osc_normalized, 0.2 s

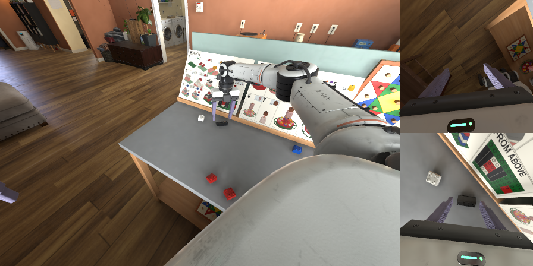R 555 -522 47, -1 0 -100, -50 -87 1, 82. L 537 299 165, 0 0 -100, -12 -99 0, 106. Base. Head -37 44. Camera 136 -50 515, 58 -44 -69, -60 -80 0

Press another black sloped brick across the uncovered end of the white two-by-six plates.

[0.000, 0.000, 0.000, 0.000, 0.000, 0.000, -0.28, 0.000, 0.000, 0.000, 0.000, 0.000, 0.000, -0.65, 0.000, 0.000, 0.000, 0.000, 0.000]
